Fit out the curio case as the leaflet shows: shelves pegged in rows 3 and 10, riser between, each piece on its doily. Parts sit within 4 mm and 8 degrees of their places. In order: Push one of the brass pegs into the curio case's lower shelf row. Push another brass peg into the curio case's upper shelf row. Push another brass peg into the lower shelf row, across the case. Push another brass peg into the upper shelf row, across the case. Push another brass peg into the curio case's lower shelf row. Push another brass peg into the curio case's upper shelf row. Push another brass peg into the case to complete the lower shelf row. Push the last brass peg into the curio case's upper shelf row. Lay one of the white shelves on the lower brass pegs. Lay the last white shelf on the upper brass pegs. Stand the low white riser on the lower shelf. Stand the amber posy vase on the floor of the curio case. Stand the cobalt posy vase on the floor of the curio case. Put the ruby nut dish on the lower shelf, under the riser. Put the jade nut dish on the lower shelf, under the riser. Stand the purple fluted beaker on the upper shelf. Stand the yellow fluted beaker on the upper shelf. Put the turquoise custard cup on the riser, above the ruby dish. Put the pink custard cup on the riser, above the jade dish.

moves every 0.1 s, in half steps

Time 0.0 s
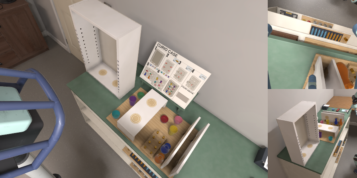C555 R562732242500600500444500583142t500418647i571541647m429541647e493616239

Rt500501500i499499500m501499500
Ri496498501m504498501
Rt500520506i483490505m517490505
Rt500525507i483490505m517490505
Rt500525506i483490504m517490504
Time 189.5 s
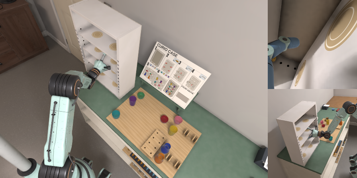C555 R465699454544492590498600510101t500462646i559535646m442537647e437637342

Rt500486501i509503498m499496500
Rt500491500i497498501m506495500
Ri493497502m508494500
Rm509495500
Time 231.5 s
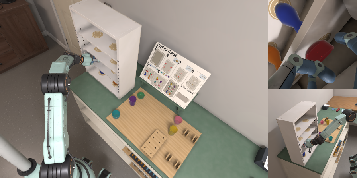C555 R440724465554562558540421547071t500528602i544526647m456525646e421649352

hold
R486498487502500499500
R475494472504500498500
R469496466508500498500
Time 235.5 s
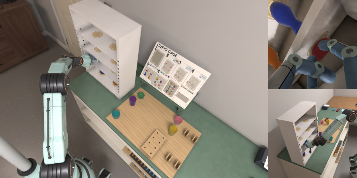C555 R439724465556555562537417541031t500528602i518511647m481510647e420648351

R505500504
R505500504
R505500504
hold
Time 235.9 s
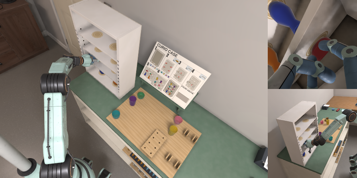C555 R440724466556555562537417542031t500528602i518511647m481510647e420648352

hold
hold
hold
R486498485
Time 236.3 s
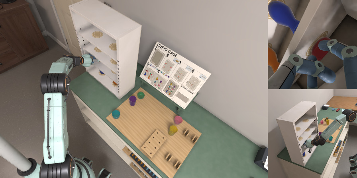C555 R440724466556555562537417541031t500528603i518511647m481510647e420648352

R469494466
R458490448502500499500
R455488438507500496500
R461484432517500494500
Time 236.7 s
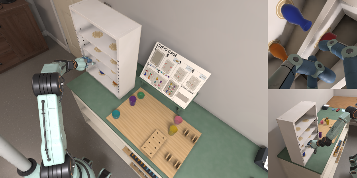C555 R431721454556551565535414538031t500528602i518511647m482510647e417641346

R472482431526498489500
R491482433535494485500
R505484435543488483500
R514486435546482481500
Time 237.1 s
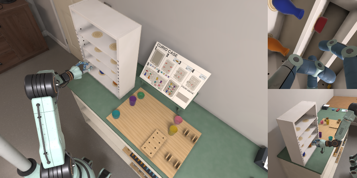C555 R429716439555525580523404514031t500528602i518511647m482510647e416634339

R522486433545478482500
R532490430541472484500
R542492427537466484500
R553496428529460485500
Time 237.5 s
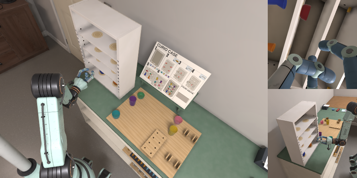C555 R436713424535495593512401490031t500528602i518511647m482510647e422634339

R566502426518454486500
R577506427507452487500
R585508430497450490500
R593510435487452491500
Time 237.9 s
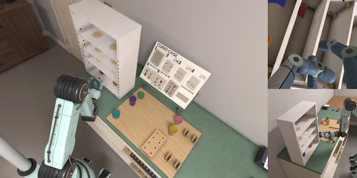C555 R451714409499492600510401492031t500528602i518511647m482510647e446634337

R602514439475456490500
R606516448466464490500
R610520455459470490500
R612522463452478489500
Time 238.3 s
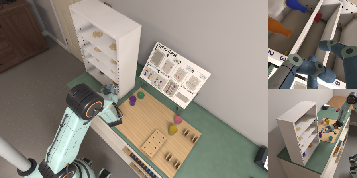C555 R472719398474518595503402520031t500528602i518511647m482510647e463627319

R610522473450486490500
R607522481447492489500
R606524489445498490500
R606524497446504487500
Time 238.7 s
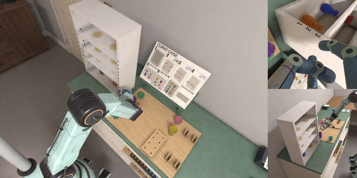C555 R495725394472554579494417555031t500528602i518511647m482510647e466625312

R604524506448510486500
R604524514447514484500
R599526523451518482500
R591528530458518483500
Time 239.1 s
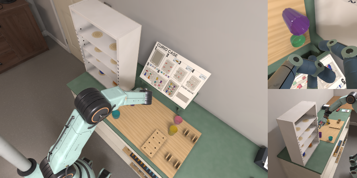C555 R518732397487582555493444582031t500528603i518511647m482510647e470629316

R581536531462518483500
R559550528470514486500
R532558524482510491500
R515560517
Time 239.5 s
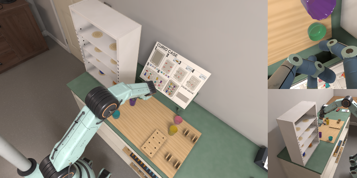C555 R530743402498592540497460592031t500528602i518511647m482510647e476639325

R501552511
R497532504
hold
hold
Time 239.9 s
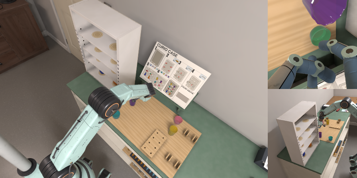C555 R530748402498592539497460592031t500528602i518511647m482510647e477643328

hold
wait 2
Ri509505500m491505500
Ri510506501m490506501
Ri511506501m490506501
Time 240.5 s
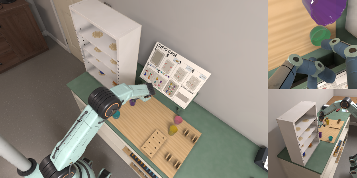C555 R530748402498592540497460592040t500528603i524514647m476514647e477643328

Ri511506500m489507500
Ri511506500m489506500
Ri511506499m489506499
Ri510506499m490506499
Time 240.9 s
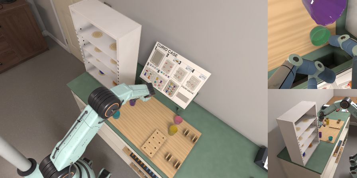C555 R530748402498592540497460592057t500528602i535521647m465520647e477643328

hold
hold
hold
R497516508
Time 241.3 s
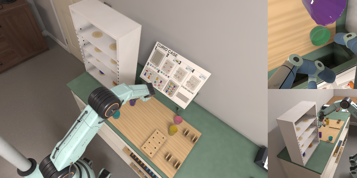C555 R530748402498592540497460592070t500528603i543525646m457525647e477643328

R496532518497500499500
R494544523
R495552525
R497552524
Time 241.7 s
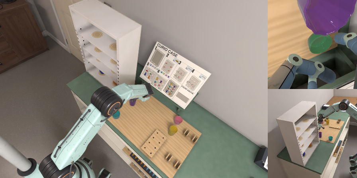C555 R529757407499592538497462592070t500528602i543525646m456525646e479649332

R499548521
R499536516
R498526510
R498514505
